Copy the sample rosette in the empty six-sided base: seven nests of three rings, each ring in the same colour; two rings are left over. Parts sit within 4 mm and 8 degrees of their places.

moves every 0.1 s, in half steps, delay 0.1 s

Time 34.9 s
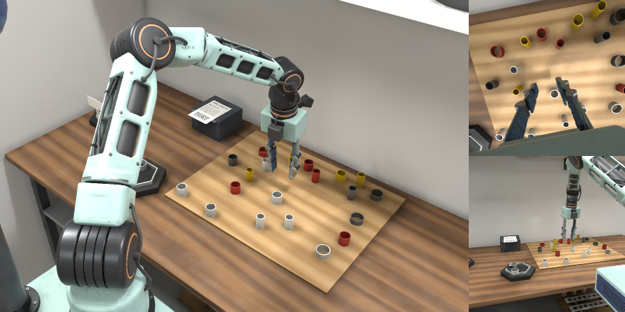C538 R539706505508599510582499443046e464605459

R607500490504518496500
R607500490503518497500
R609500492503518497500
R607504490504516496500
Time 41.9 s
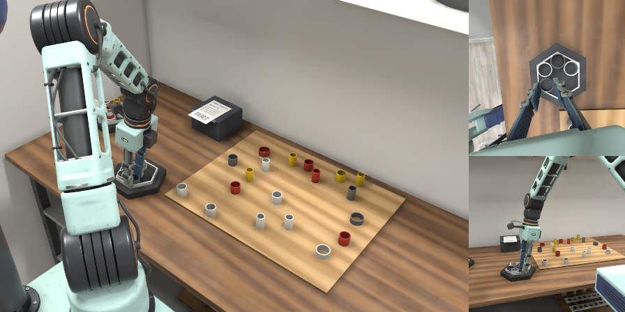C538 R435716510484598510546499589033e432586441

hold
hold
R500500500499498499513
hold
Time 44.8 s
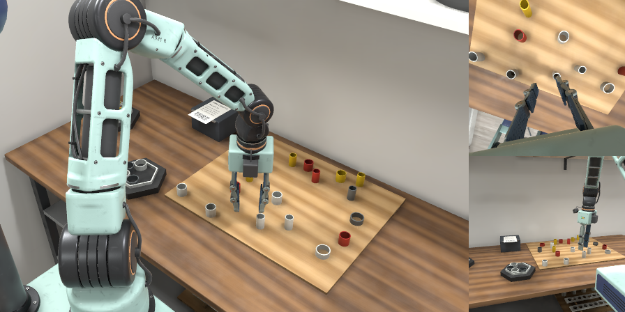C538 R515706469501600506599499488046e453581436

R584502459496536501500e540526528
R589502458497538500500e546528528
R594504455497538500500e553532529
R594514455496536501500
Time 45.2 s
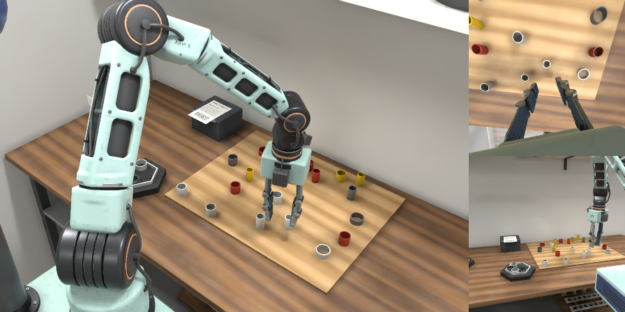C538 R533706459501600503592500461046e464588442

R590526457496532501500
R572540464497526500500
R546550475499520499500
R521546490500512497500
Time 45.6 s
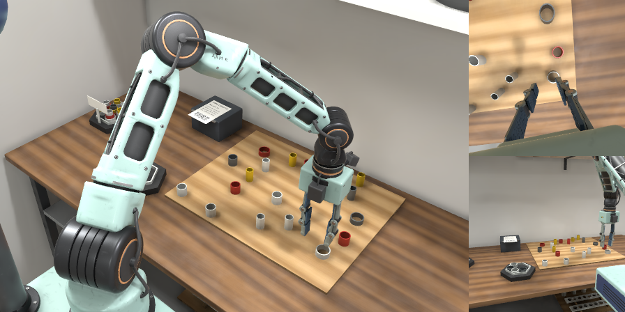C538 R551713451500600500581500441046e477597447

R508536497
R500518500
R499506501500500500500
hold
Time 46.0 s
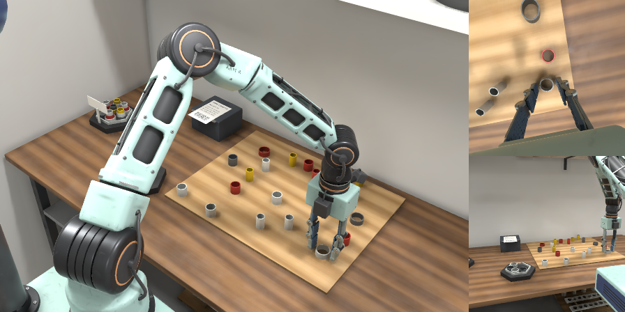C538 R552719450501600500579499438046e480600448

hold
R500500500500500500483
hold
hold
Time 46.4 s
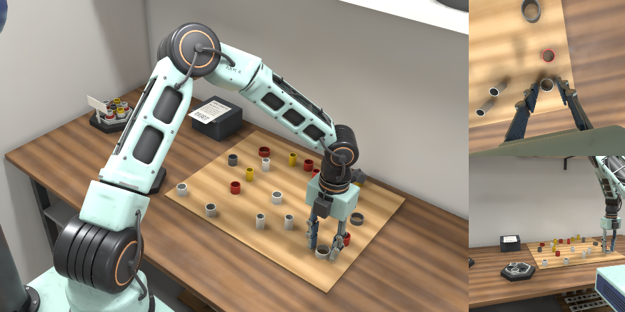C538 R552719450501600500579499438042e480600448

hold
hold
hold
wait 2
R499478501500502500500e487494499
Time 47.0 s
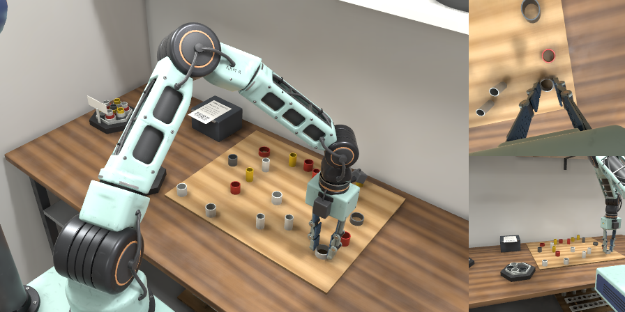C538 R552719450501600500579499438033e480600448

R493456504e474482495
R473438516500502500500e456468491
R454438527500504500500e440462489
R431450539500506500500
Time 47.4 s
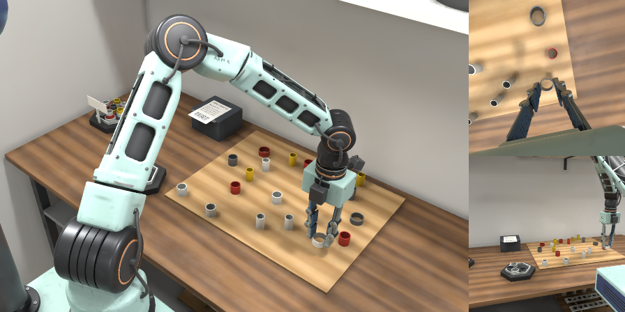C538 R547708453501600500577499436033e470593446

R420468545499506501500
R413484549499506501500
R410492552499508501500e429488498
R409498553499508501500e431492499
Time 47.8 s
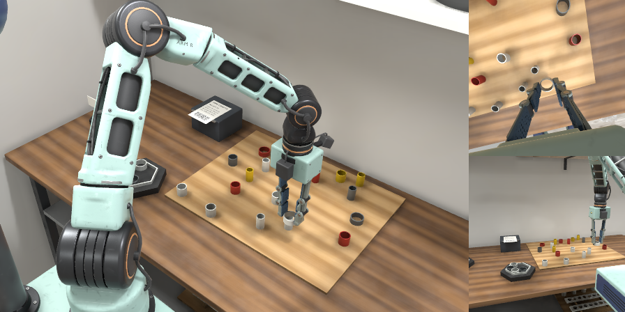C538 R529703464501600500574499432033e455588445

R410498552500508503500e436494497
R410500549501508501500e438494495
R409500551501508501500
R409500551500508500500
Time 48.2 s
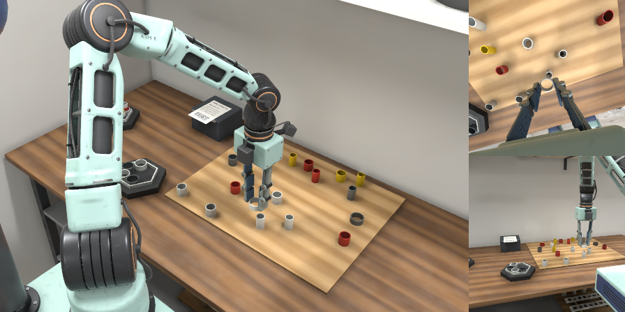C538 R509703475501600500569499428033e440587443

R409502551499508501500
R409500551500508503500e443508495
R410500552501508501500
R411500551500508500500
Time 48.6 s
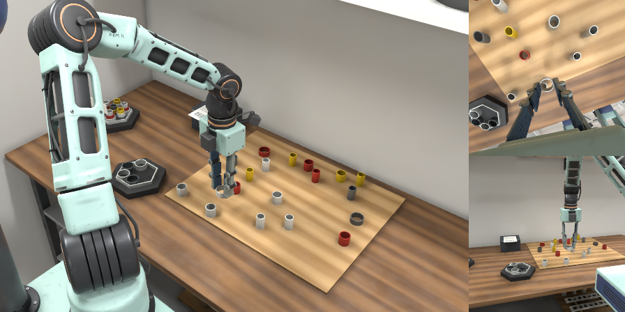C538 R489703487501600500565499424033e428588442

R410500552500508500500
R409500553501508501500e450516496
R407502552501508501500e450518499
R410502549501508501500e456520499
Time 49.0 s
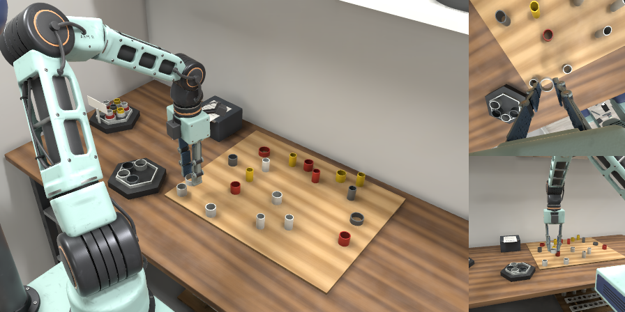C538 R470703498501600500560499420033e416591441

R410502549501506501500e458522500
R411504551501506501500
R413510549500506500500
R426518542
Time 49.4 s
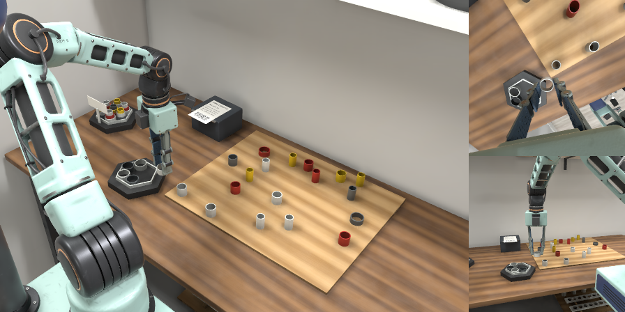C538 R451704509501600500556500417033e408597442

R440522533501504501500
R463524520
R483524509
R494514503
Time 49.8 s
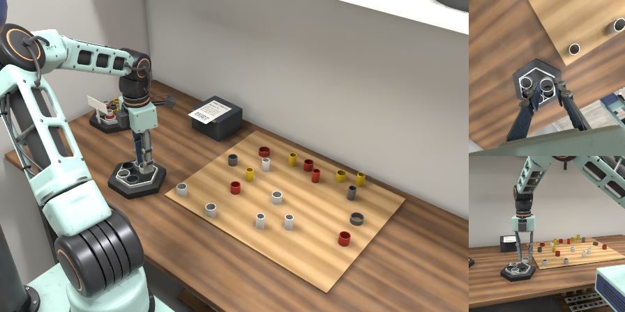C538 R442709514501600501554500416033e404601444

hold
hold
hold
R501506501
R500514500e493512507
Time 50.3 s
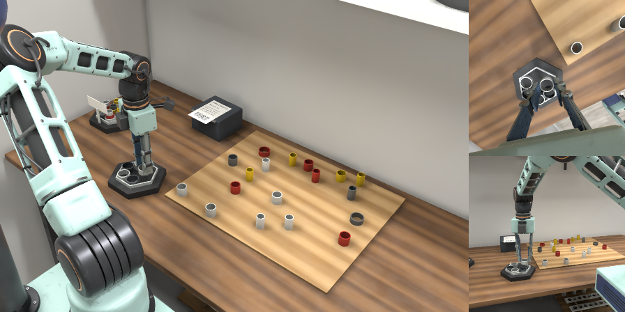C538 R442710514501600501554500416033e404601444

R500520500
R500520500
R501518499
R500516497
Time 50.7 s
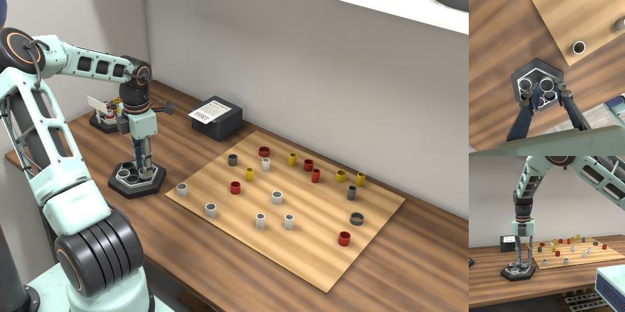C538 R442714515501600501554500416033e403604446

R501510496
R503506494
R503502494
R501500496
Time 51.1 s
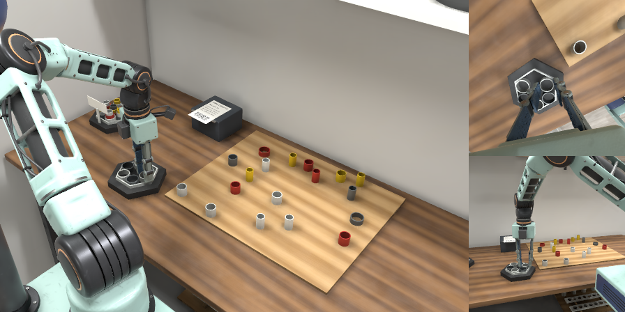C538 R442716514501600501554500416033e403604446

hold
hold
hold
R501500499500500500513
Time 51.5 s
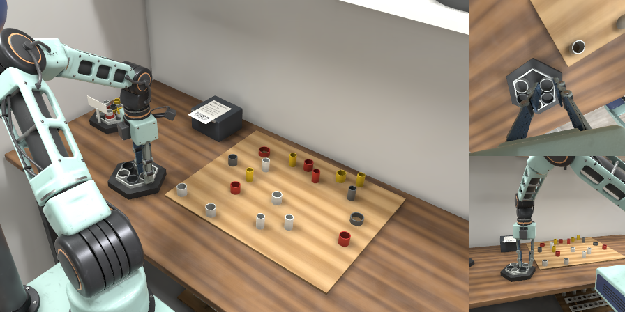C538 R442716513501600501554501416033e403603445

hold
hold
hold
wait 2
R504478499
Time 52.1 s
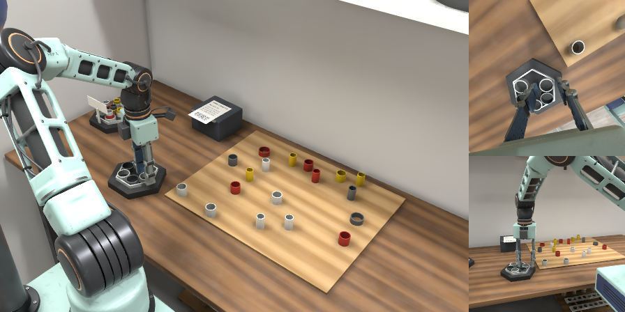C538 R442716513501600501554501416046e403603445

R514460497
R545456488
R575470481e531482502
R593482476497500500500
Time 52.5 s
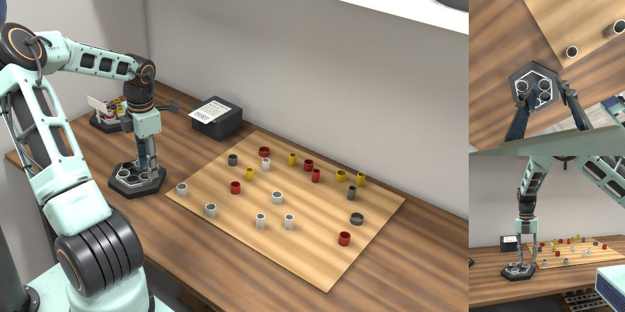C538 R449708511501600501554501416046e408599444

R599490476
R602494476
R603498475500498500500
R602500473e550498521
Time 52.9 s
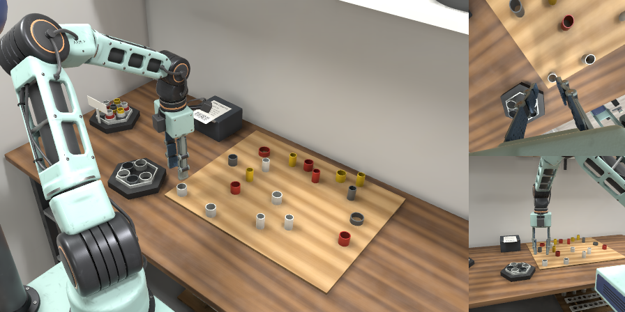C538 R470706506500600500555500416046e419596448

R599500476e548504522
R600500475e551504522
R603500475e557506522
R603500475e561508520
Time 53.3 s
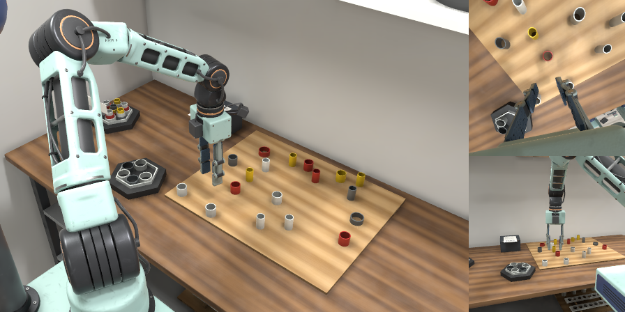C538 R492706500500600500555500417046e431597453

R603500475500498497500e562510519
R603500475e564512518
R603500475e568514516
R600500475500498500500e569518515
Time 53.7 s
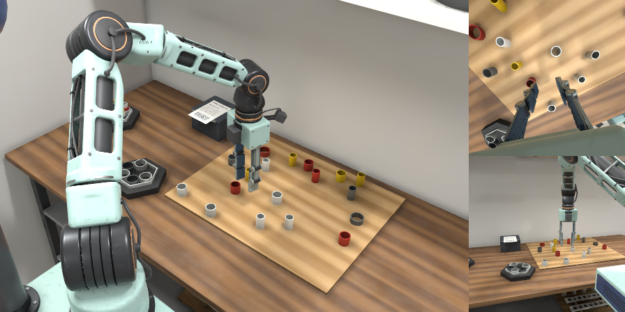C538 R514706494501600500556499417046e446600457

R603500475e572520512
R602500476e572522509
R599500476e572524506
R600500475e575526501
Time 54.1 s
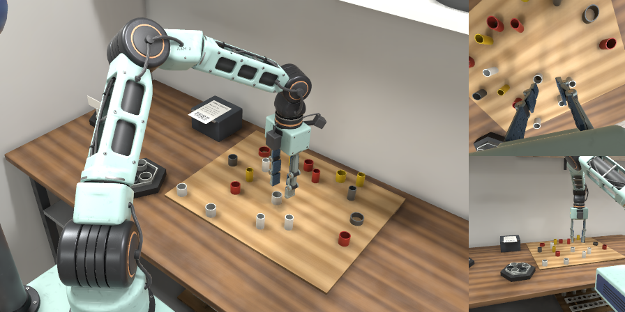C538 R537706488500600499557499418046e463605459

R600502475e576528496
R600504475501498499500e578534495
R600506475e581538492
R599516473e582544488
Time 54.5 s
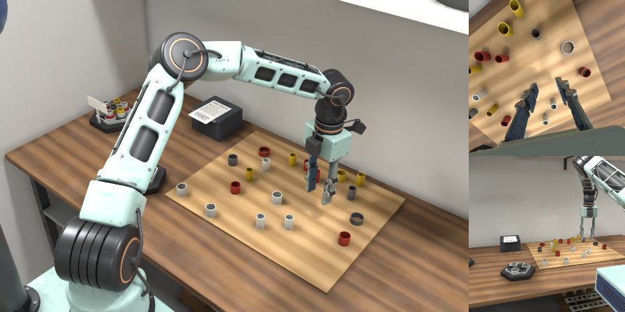C538 R559707482500600499558499418046e480613458

R593526476
R571540485
R545548491
R521544496
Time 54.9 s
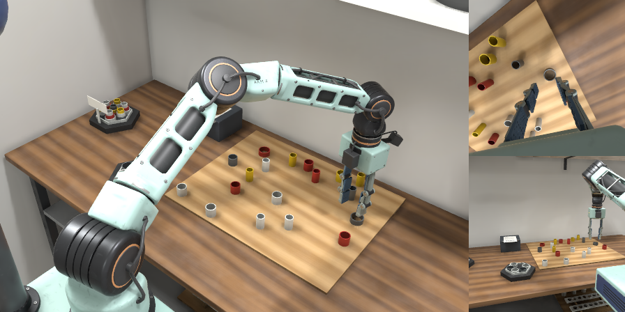C538 R576713478500600499558499418046e495623455

R507532499
R500516500
hold
hold
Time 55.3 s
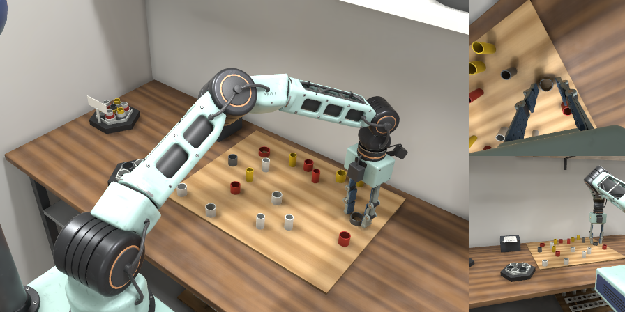C538 R578719477501600499558499418046e496625455

hold
R500500500500500500483
hold
hold
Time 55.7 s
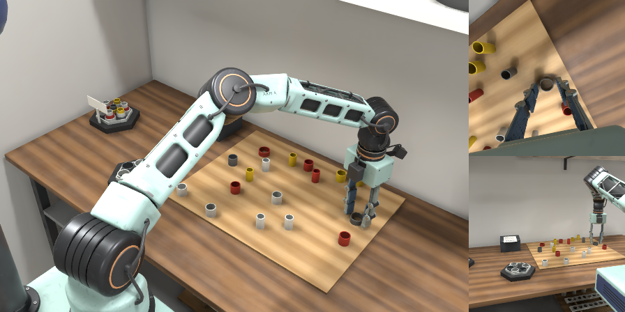C538 R578719477501600499558499418039e496625455

hold
hold
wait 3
R497478503500496500500
R493456504500494500500
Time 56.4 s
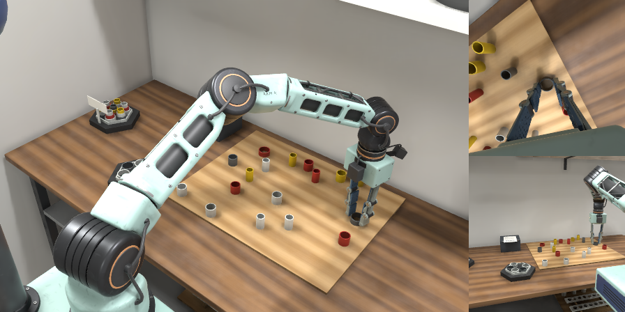C538 R578719477501600499558499418033e495624455

R470438510500490500500
R446436518500484500500e448450508
R424448524500480500500e431450514
R410468529499478501500
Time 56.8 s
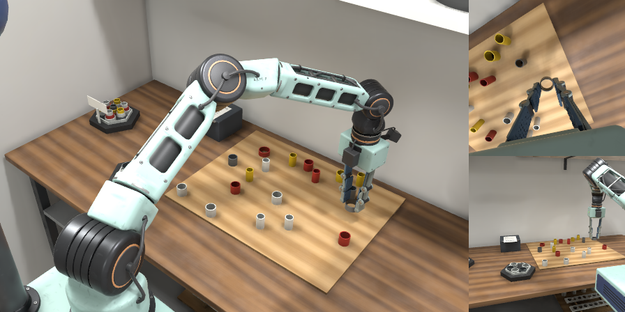C538 R570706480502600500566499425033e485613456

R403484531497476500500
R401492532499474501500
R400498531499472501500
R401500532499472501500e431472499
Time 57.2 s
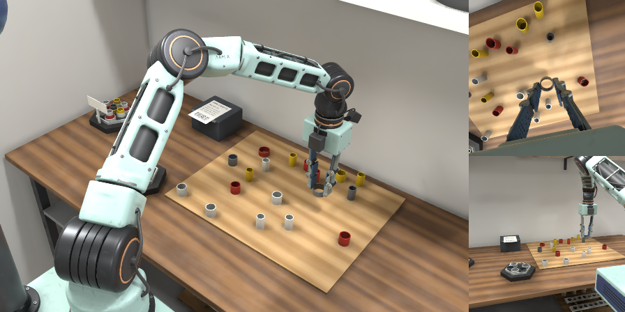C538 R549703487502600500578499438033e468604456

R397500534499470501500e429474498
R399498532499470501500e435474492
R403500531499470501500e442474488
R400500531499470501500e445478485
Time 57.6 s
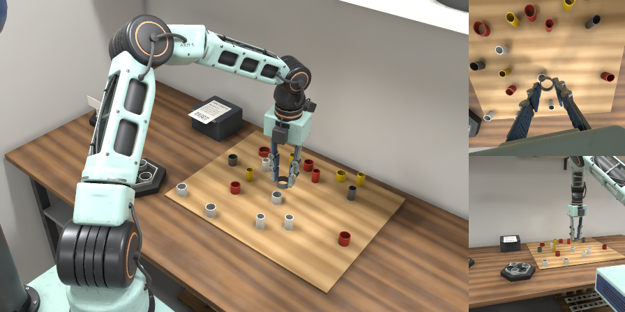C538 R527703495501600500590499457033e454598455

R401500532500470500500e445480485
R400500531501468501500e447482485
R399500532500468503500
R401500532499470501500
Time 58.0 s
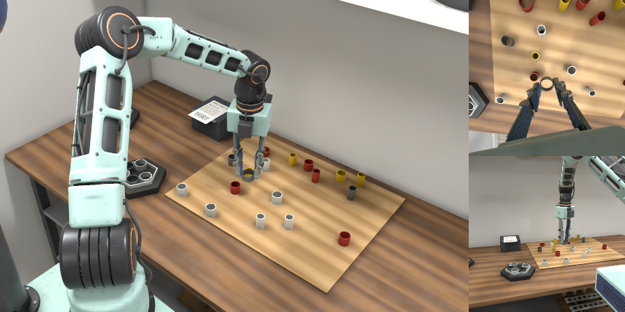C538 R505703502501600500598499480033e442594451

R401500532499470501500
R399500532500470500500
R399500532500470500500e455496486
R401500529501472501500e456502491
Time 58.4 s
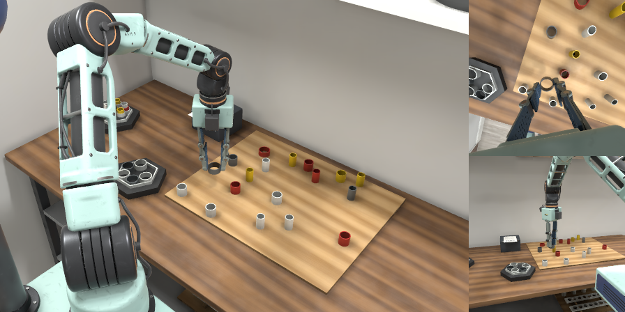C538 R483703509501600500600499502033e432592448

R400502531500474503500
R401502532500476500500
R403506531500476500500
R404510529501478501500
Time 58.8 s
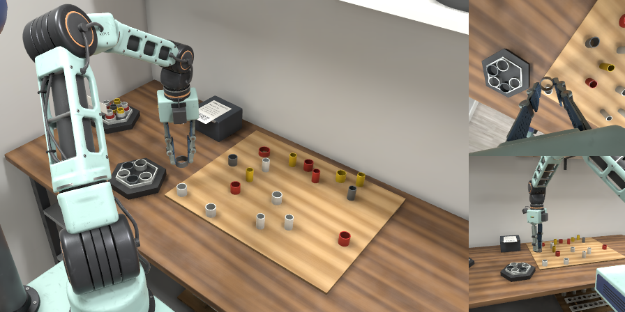C538 R461703516501600500597499522033e424593447

R420514525501484501500
R435520521501488501500e472518506
R459526513500490500500
R480524506
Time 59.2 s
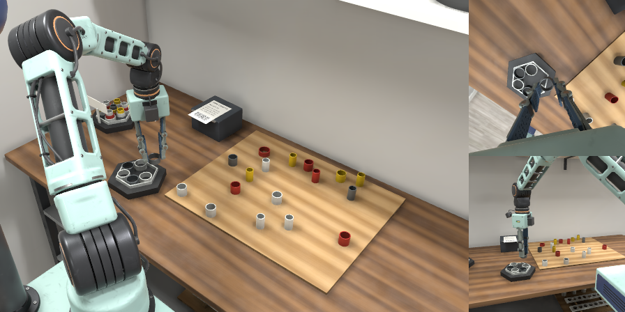C538 R445707522501600500594499534033e418597448

R493514501500498503500
hold
hold
hold
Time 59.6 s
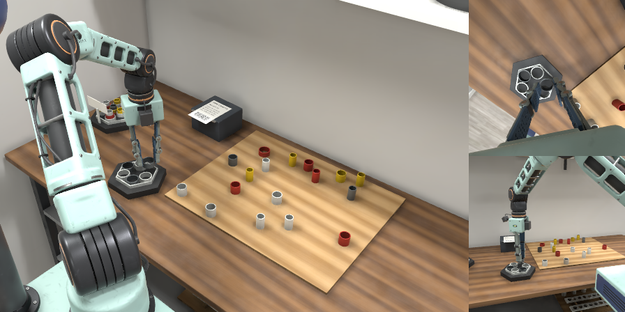C538 R443710522500600500594500535033e418598449

R503506500
R503510500
R500512500
R500510500
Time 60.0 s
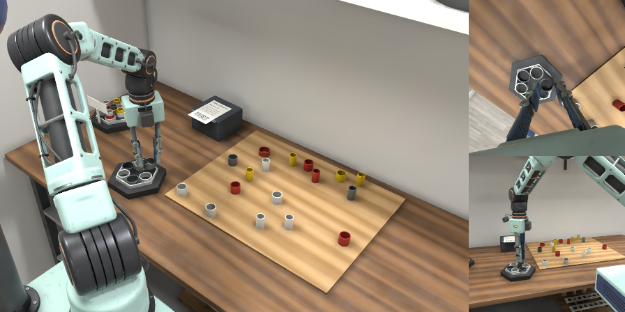C538 R444711522500600500594500535033e418598449

R499510499
R497510497
R496512499
R497512500
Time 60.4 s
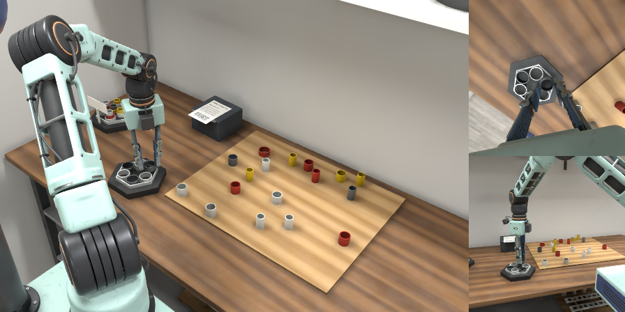C538 R443713522500600500594500535033e418599450

R500512500
R501510501
R503506500
R504502501
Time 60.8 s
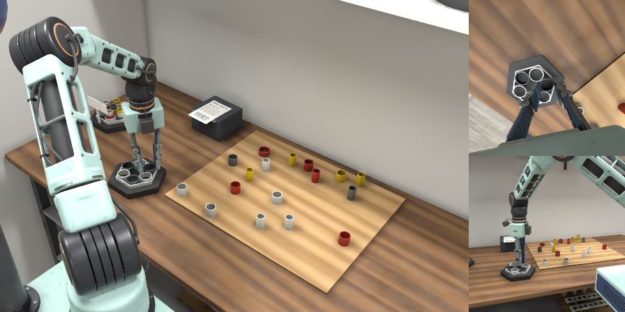C538 R443716522500600500594500535033e418600451

hold
hold
R501500501501500499513
hold
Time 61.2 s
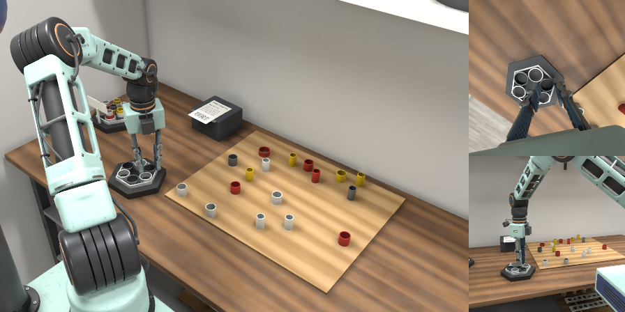C538 R444716522500600500594500535033e418600451

hold
hold
hold
hold
hold
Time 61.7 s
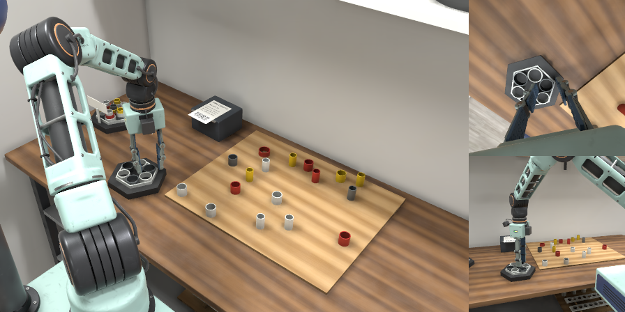C538 R444716522501600501594499535046e418600451

hold
R504480501500502500500
R516460504500504500500
R544456515500510500500
R574468525500518500500
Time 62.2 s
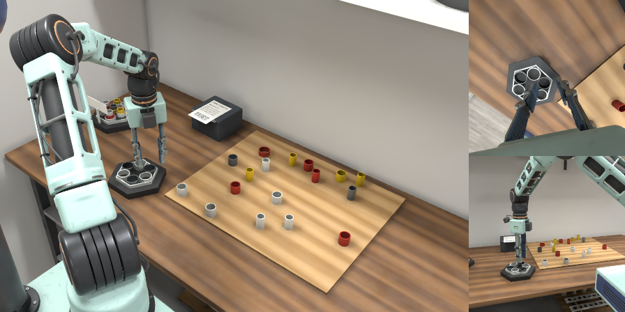C538 R448709523501600501595499532046e421598450

R594482533501524501500e539518529
R599490533504526501500e541524535
R598496534503528500500
R599498533503528500500
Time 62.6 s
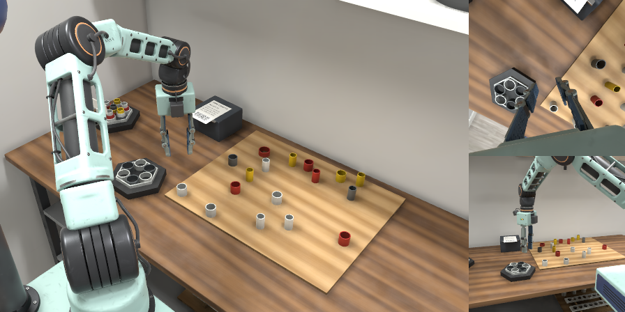C538 R469706530500600502599499513046e430603457

R601502534506530500500
R598502534506532500500
R599500536504532499500
R601500534504532499500e560548530
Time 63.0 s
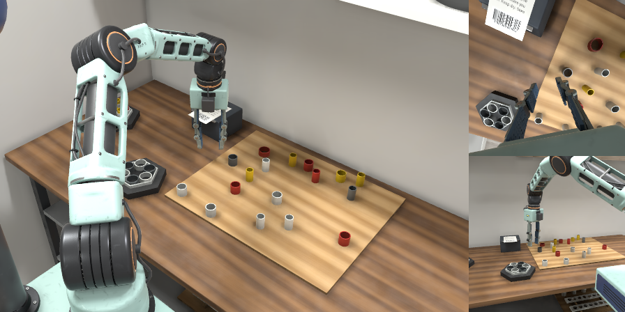C538 R491706537501600505599499489046e443611464

R599504533504530499500e563552528
R598508534504528499500e568558522
R599516533504526499500
R592526531504524499500
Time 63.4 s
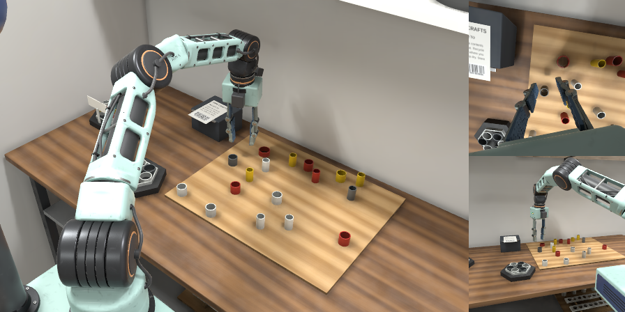C538 R512708544503600506595499468046e459625470

R570538523504518499500
R545548516504514499500
R521544510
R507532504
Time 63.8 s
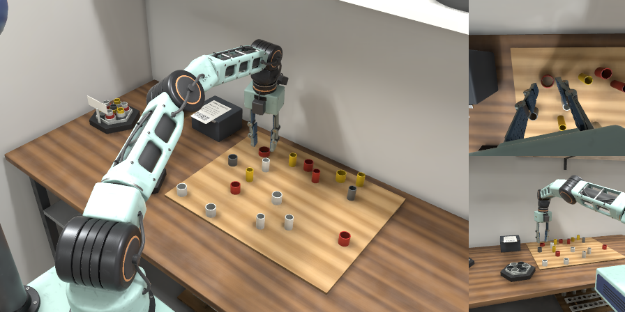C538 R523717548504600507591499458046e471637471

R501518501501502499500
hold
hold
hold
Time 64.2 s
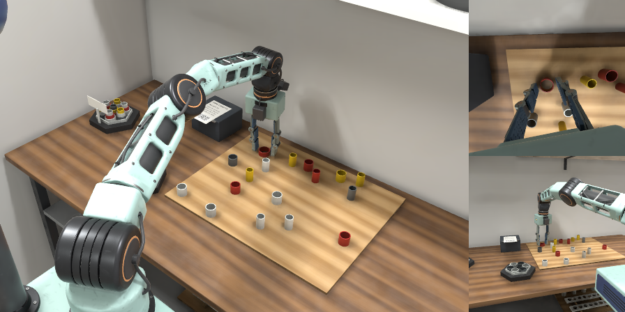C538 R524719548505600508590499457046e470637471

hold
R500500500500498500483
hold
hold
hold
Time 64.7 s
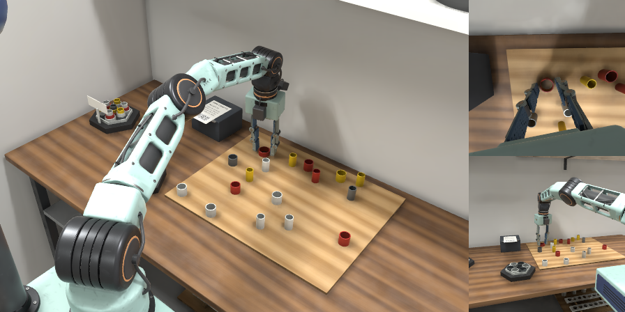C538 R524719548505600508591499458033e470637471

hold
hold
R497478500
R492456500
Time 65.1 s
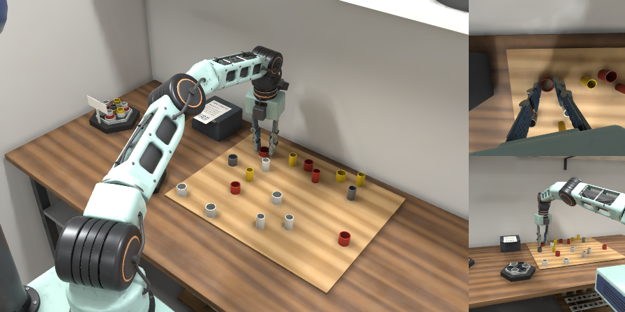C538 R524718548505600508591499458032e470636471

R470438490500496500500
R447440482500494500500
R425450474500494500500e418426490
R412468470497494500500
